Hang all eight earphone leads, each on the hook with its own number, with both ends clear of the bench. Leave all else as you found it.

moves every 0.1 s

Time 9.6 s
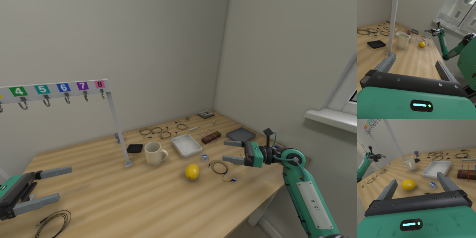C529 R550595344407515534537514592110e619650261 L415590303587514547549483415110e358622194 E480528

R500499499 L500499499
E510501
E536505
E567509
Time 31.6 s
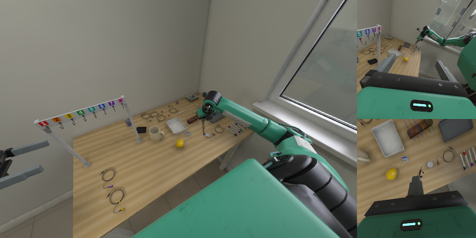C545 R539638382496595531594493535000e620608320 L403583289579514560562483423110e364615172 E471544

R468473489499483499500
R462478488499483499500
R457481487499483499500
R454483486500482499500e468500525
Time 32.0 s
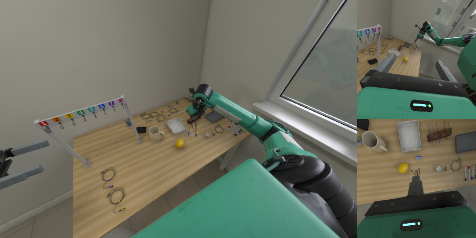C545 R524630377491596528583492555000e608610328 L403583289579514560562483423110e364615171 E471544

R454484485500482499500e469495525
R453483484500483500500e469490526
R453484484501483500500e469485526
R453484485501482500500e467485524
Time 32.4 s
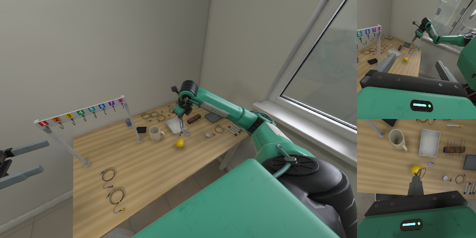C545 R501622370484595525563490577000e595606339 L403583289579514560562483423110e365615171 E471544

R453484485501482500500e463490521
R453484485501483500500e463486521
R455484486501483500500e463486519
R455483486502483501500
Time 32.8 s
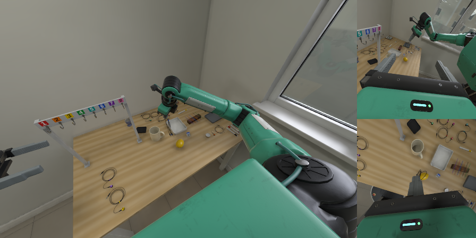C545 R481616363478595522541489591000e579600348 L403583289579514560562483423110e365614171 E471544

R454484485502483501500
R453484484503482500500
R454483485503483500500
R453483485503483501500
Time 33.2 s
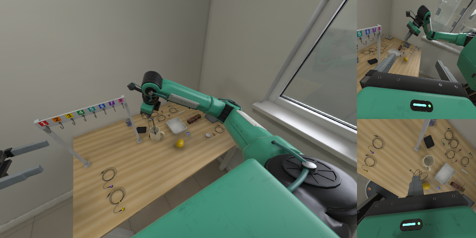C545 R460609357473594519516485598000e560597352 L403583289579514560562483423110e365614171 E471544

R454484485503483501500
R454484485503483502500
R455483486504483502500
R455483486504483501500
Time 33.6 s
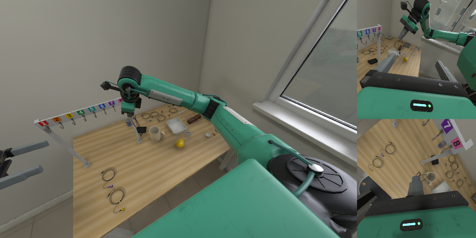C545 R439602350466593516490480598000e542591353 L404583289579514560562483423110e365614171 E471544

R456484486504483501500
R459485490505484502500e465490495
R463487495505485502500
R469490503504487502500
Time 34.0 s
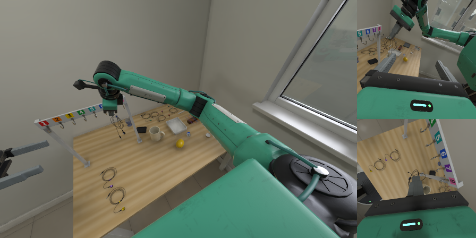C545 R423597347462592513471474592000e527586351 L404583289579514560562483423110e365614171 E471544

R475493510504488502500
R483496515503490502500
R488497516502493501500
R494498512502495501500
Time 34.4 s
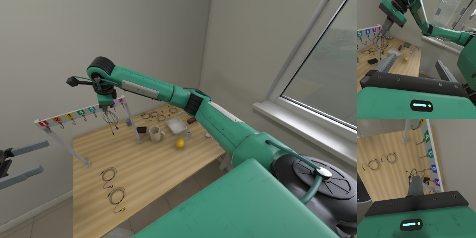C545 R414596352458590511458470585000e521582350 L404583289579514560562483423110e365614171 E471544

R497498507
R500499503
hold
hold
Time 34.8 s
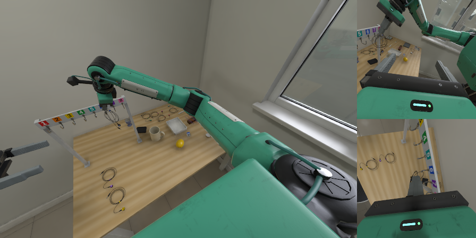C545 R412595354457590511456469584000e521582350 L404583289579514560562483423110e365614171 E471544

hold
hold
R503499500
R503499500500499500500
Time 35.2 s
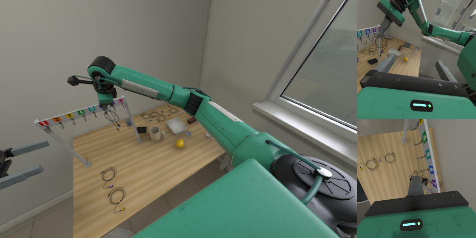C545 R413595354457590511456469584000e521582350 L404583289579514560562483423110e365614171 E471544

hold
hold
hold
hold
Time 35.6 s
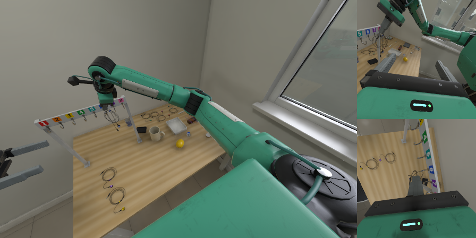C545 R413596354457590511455469584000e521582350 L404583289579514560562483423110e365614171 E471544

hold
hold
hold
hold
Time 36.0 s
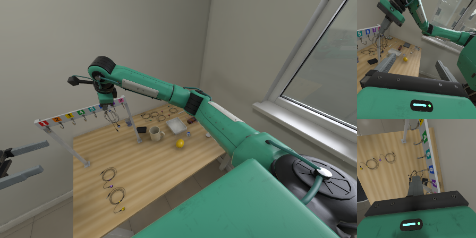C545 R413595354457590511455469584000e521582350 L404583289579514560562483423110e365614171 E471544

hold
hold
hold
hold
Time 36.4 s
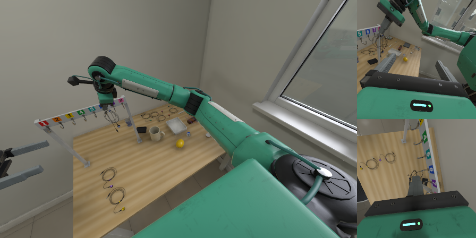C545 R413595354457590511455469584000e521582350 L404583289579514560562483423110e365614171 E471544

hold
hold
hold
hold
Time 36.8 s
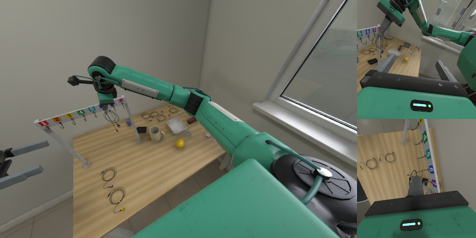C545 R413595354457590511455469584000e521582350 L404583289579514560562483423110e365614171 E471544

hold
hold
hold
hold
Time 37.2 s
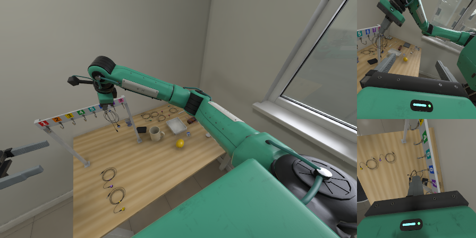C545 R413595354457590511455469584000e521582350 L404583289579514560562483423110e365614171 E471544

hold
hold
hold
hold
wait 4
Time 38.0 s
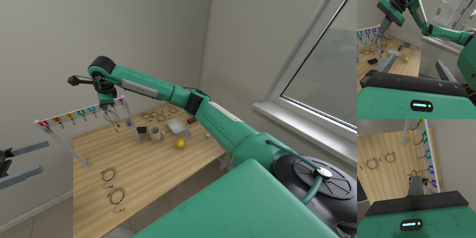C545 R413595354457590511455469584000e521582350 L404583289579514560562483423110e365614171 E471544

hold
hold
hold
hold
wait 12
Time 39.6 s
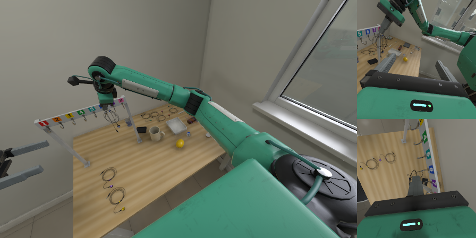C545 R413595354457590511455469584000e521582350 L404583289579514560562483423110e365614171 E471544

R498498500
R494496500
R489494501
R486493503
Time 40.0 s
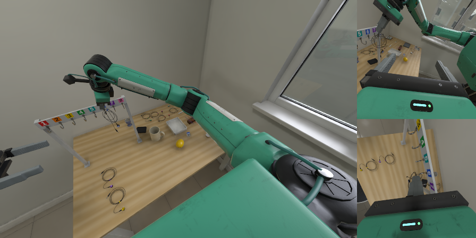C545 R408594355457590511455469584000e518580350 L404583289579514560562483423110e365614171 E471544

R486494508
R489497511
R491501512
R493505509
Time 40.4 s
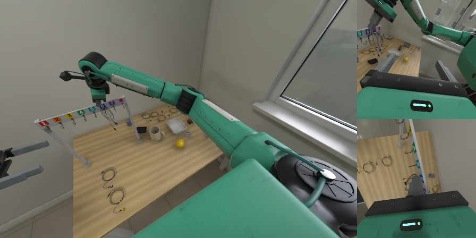C545 R403594360458590510455469584000e513577348 L404583289579514560562483423110e365614171 E471544

R494511503
R496516499
R496519497
R497518497
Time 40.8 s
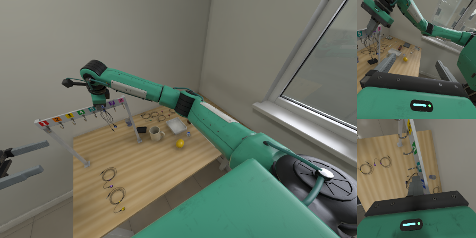C545 R400602359458590511455469584000e512580347 L404583289579514560562483423110e365614171 E471544

R499516497
R501513498e498510497
R502510499e497509497
R501507498500500500510
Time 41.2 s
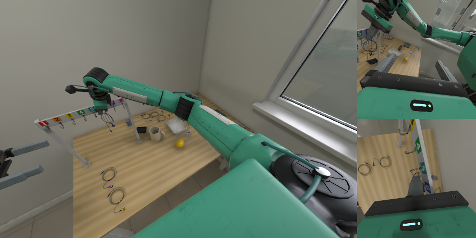C545 R400607359458590511455469584000e512584346 L404583289579514560562483423110e365614171 E471544

R501502499500500500509
hold
hold
hold
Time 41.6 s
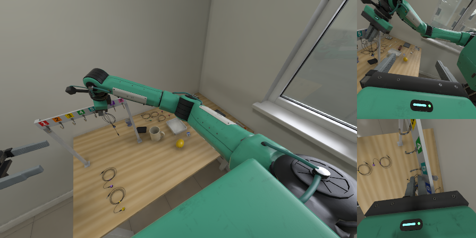C545 R400608359458590511455469584008e512585346 L404583289579514560562483423110e365614171 E471544

hold
hold
hold
hold
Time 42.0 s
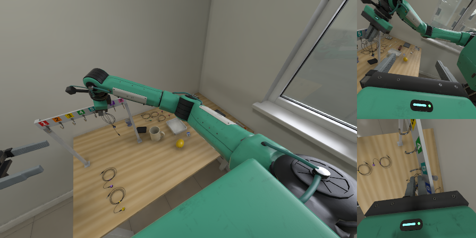C545 R400608359458590511455469584008e512584346 L404583289579514560562483423110e365614171 E471544

hold
hold
hold
hold
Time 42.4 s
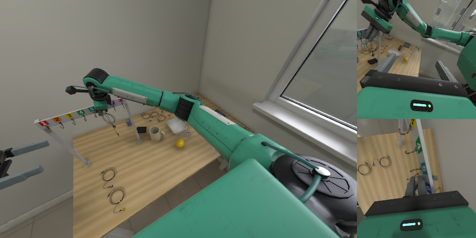C545 R400608359458590511455469584008e512584346 L404583289579514560562483423110e365614171 E471544

hold
hold
hold
hold
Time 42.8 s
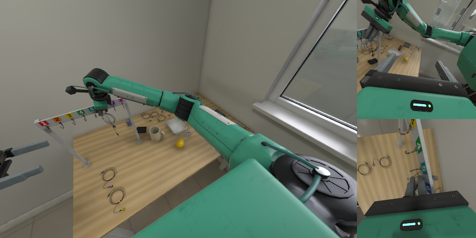C545 R400608359458590511455469584008e512584346 L404583289579514560562483423110e365614171 E471544

hold
hold
R502499499
hold
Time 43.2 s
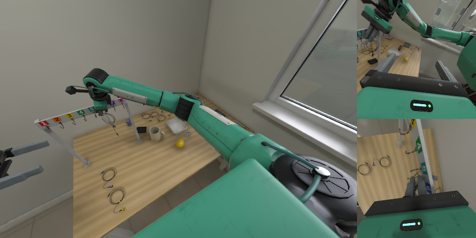C545 R400608359458590511455469584008e512585345 L404583289579514560562483423110e365614171 E471544

hold
hold
hold
hold
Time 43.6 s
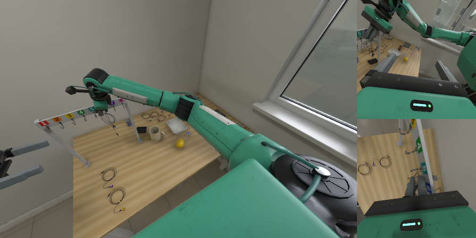C545 R400608359458590511455469584008e512585346 L404583289579514560562483423110e365614171 E471544

hold
hold
hold
hold
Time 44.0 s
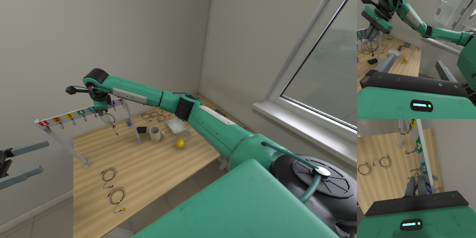C545 R400608359458590511455469584008e512585346 L404583289579514560562483423110e365614171 E471544

hold
hold
hold
hold
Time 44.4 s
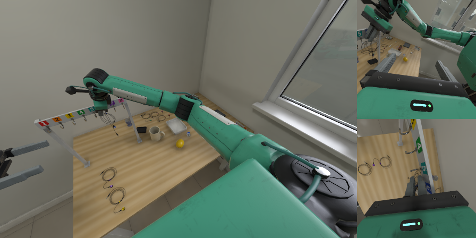C545 R400608359458590511455469584008e512585346 L404583289579514560562483423110e365614171 E471544

hold
hold
hold
hold
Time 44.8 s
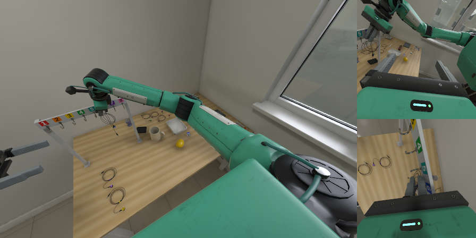C545 R400608359458590511455469584008e512585346 L404583289579514560562483423110e365614171 E471544

hold
hold
hold
hold
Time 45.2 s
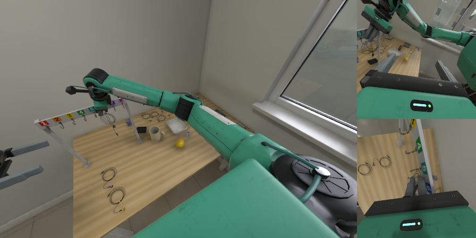C545 R400608359458590511455469584008e512585346 L404583289579514560562483423110e365614171 E471544

R504498494
R508496487500500501516
R514494477
R520492470
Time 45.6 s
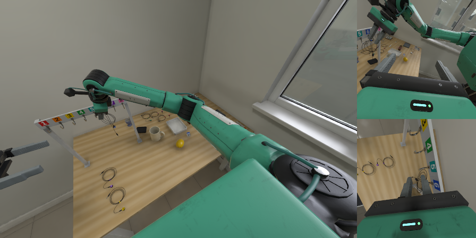C545 R404606352457590511456469584024e515586347 L404583289579514560562483423110e365614171 E471544

R525494473499502500500
R531499481498503500500
R538507495498505500500
R544513507497508500500e536517506
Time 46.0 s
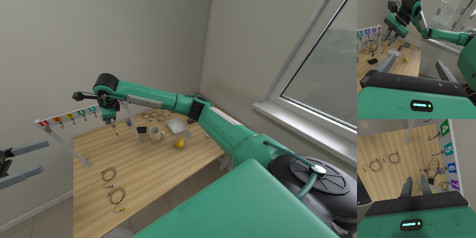C545 R418607347458590512461470587024e525590350 L404583289579514560562483423110e365615171 E471544

R548516514497510500500e541519505
R550518517497510500500e544517504
R549518518497509500500e545515502
R550518518497509500500
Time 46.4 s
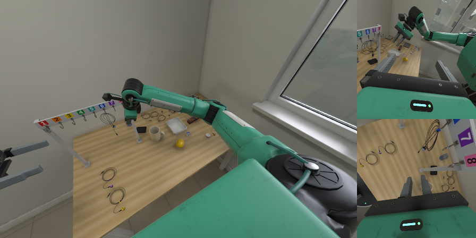C545 R438615354459590514474474593024e544597352 L404582289579514560562483423110e365614171 E471544

R550518518497510500500
R549519518497510500500
R549518518497510500500
R550519518497510500500
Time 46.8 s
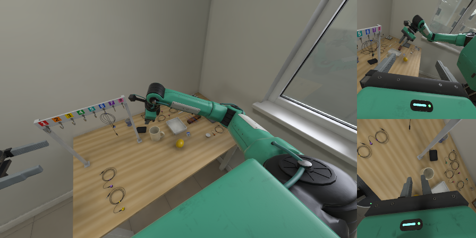C545 R459623363462591516489478597024e565601350 L403583289579514560562483423110e365614171 E471544

R549519517497510500500
R548518517498510501500
R549518518498509501500
R550518518498510501500
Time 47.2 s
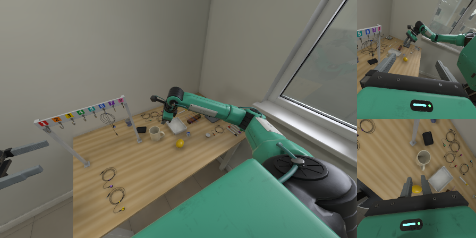C545 R480631371463591519503481598024e586602345 L403582289579514560562483423110e365614171 E471544

R549518517498510500500
R548518518497510501500
R549518518497510501500
R549518517498510501500
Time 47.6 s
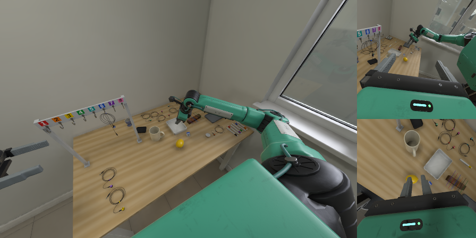C545 R501639379465591521519485597024e604600337 L403582289579514560562483423110e364614171 E471544

R549518517498510501500
R548518518498510501500
R548518518499509501500
R549519517499509501500
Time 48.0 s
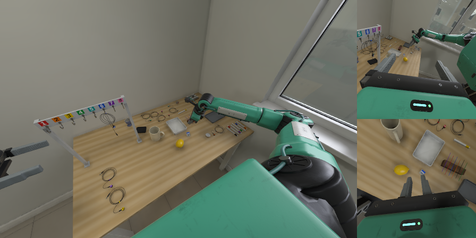C545 R522648388467591524533488594024e618594329 L403582289579514560562483423110e364614171 E471544

R548518517498510501500
R548518517498510501500
R549518517498510501500
R549518517499510501500
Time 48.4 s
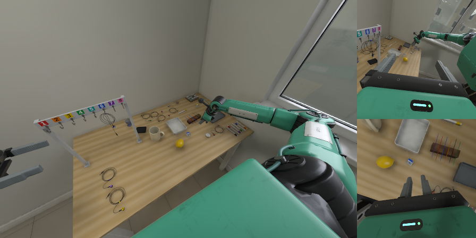C545 R542656396469592525547491588024e627588323 L403582289579514560562483423110e364615171 E471544

R549518517499510502500
R549518517499510502500
R548517518499510501500
R548518517499510501500
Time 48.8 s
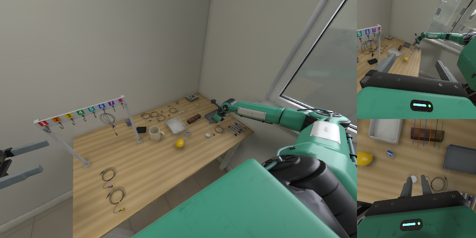C545 R563664404471591528560494580024e632583319 L403582289579514560562483423110e364615172 E471544

R546519516499510502500
R544519516499510502500
R536522513499509501500
R527525509499509501500
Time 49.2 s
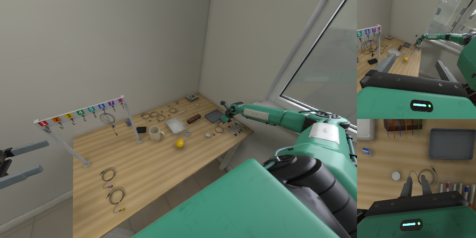C545 R579672411473591530569497572024e632585318 L403582289578514560562483423110e364615171 E471544

R517530505499508501500
R510533503499507501500
R503533501500507501500
R500531500500507501500
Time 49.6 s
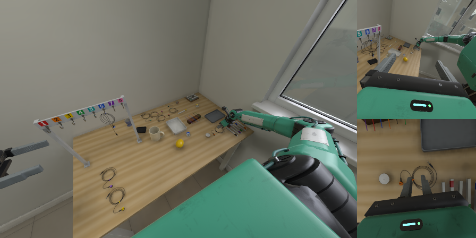C545 R585689413474591532578500562024e628593319 L403582289578514560562483423110e364614171 E471544

R500523499500505501500
R500515498
R500506499
hold
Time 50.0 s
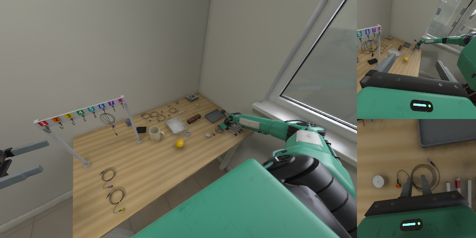C545 R585695413475591533580501560024e626598319 L403582289579514560562483423110e364614171 E471544

hold
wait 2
R499498499500501500500
R498498498
R498498498
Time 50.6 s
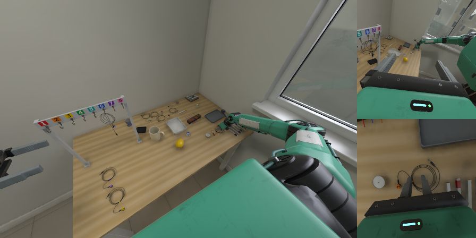C545 R584694413475591533581501559024e626598319 L403582289579514560562483423110e364615171 E471544

hold
hold
R500499499
R499502496
R497505493
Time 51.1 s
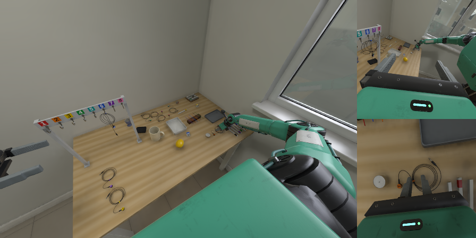C545 R584695412475591533581501559024e626598319 L403582289579514560562483423110e364615171 E471544

R496506492501499499500
R496506494
R498505496
R500504498
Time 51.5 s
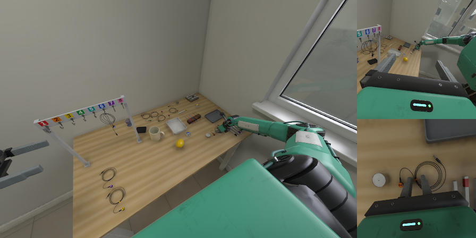C545 R583698410476591533580500560024e626599318 L403582289579514560562483423110e364615171 E471544

R500503499
R499503499
hold
R499504499500500500476
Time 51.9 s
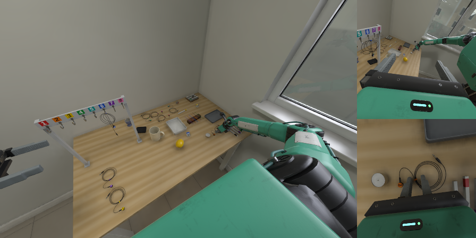C545 R583699410476591533580500560024e626600319 L403583289579514560562483423110e364615172 E471544

hold
hold
R503503502
hold
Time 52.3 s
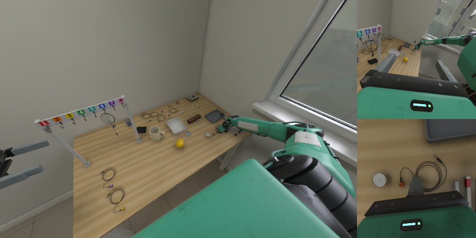C545 R582698410475591533580500560000e626600319 L403583289579514560562483423110e364615172 E471544

hold
hold
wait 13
R501494499
R502487499
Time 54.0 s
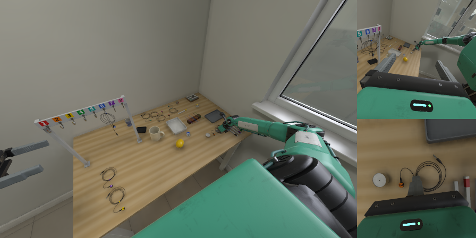C545 R583697410475591533580500560000e626599319 L403583289579514560562483423110e364615172 E471544

R501477500
R501466499499500499500
R501456498498498496500
R501452498497496494500
